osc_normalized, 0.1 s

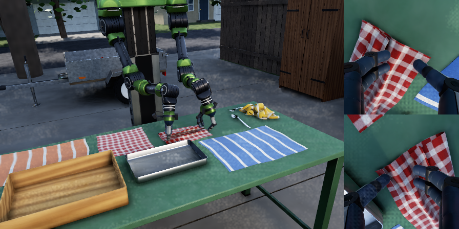R 632 -90 44, -21 0 -98, -91 38 20, 36, tips 0 -27 145, 12 26 147, -12 26 146. L 631 133 43, -22 -1 -98, 89 40 -21, 36, tips 0 27 145, 12 -26 147, -12 -26 147. Base. Camera 1787 -504 673, -86 33 -39, 38 93 -5

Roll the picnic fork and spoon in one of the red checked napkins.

[0.008, -0.002, 0.000, -0.006, -0.068, -0.083, 0.38, 0.000, 0.000, 0.000, 0.000, 0.000, 0.000, 0.000, 0.006, 0.000, 0.005, -0.002, 0.002, 0.003, -0.068, 0.074, 0.38, 0.000, 0.006, 0.000, 0.000, 0.000, 0.000, 0.000, -0.006, 0.000, 0.000, 0.000, 0.000]
